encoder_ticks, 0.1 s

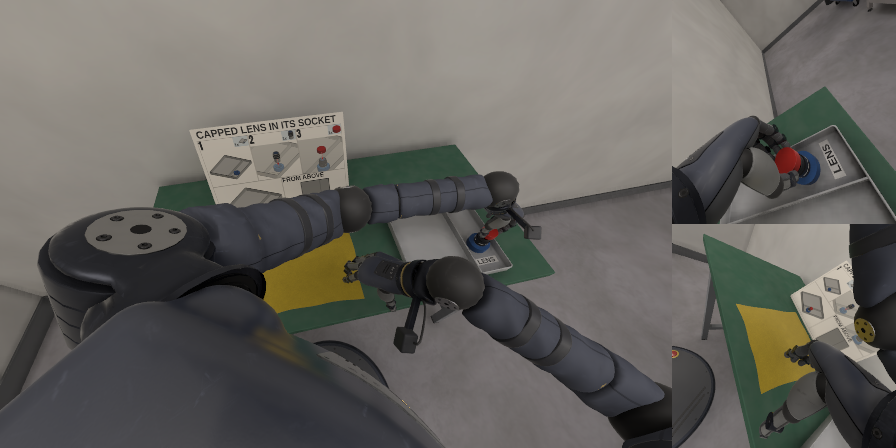R joints 51 21 -79 126 53 -70 7, 284 77 125, 1 0 -100, 0 100 0, 96, tips 15 -12 123, 21 106 124, 4 106 125, -13 107 122, -28 104 102. L joints 57 -4 -60 57 36 -59 16, 643 -110 87, 1 0 -100, -81 58 0, 33, tips 16 -22 124, 21 -70 126, 3 -69 125, -12 -63 121, -27 -65 109. Torso joints 738. Base. Head 36 56. Camera 108 42 637, 45 33 -83, 58 -81 0
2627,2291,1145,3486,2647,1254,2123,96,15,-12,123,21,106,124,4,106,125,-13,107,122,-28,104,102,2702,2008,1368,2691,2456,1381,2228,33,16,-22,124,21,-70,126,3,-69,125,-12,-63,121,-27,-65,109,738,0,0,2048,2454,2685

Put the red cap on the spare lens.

2627,2291,1145,3486,2647,1254,2123,96,15,-12,123,21,106,124,4,106,125,-13,107,122,-28,104,102,2700,2010,1367,2696,2454,1379,2230,18,18,-47,117,21,-55,122,4,-59,123,-12,-63,121,-27,-65,109,738,0,0,2048,2454,2685
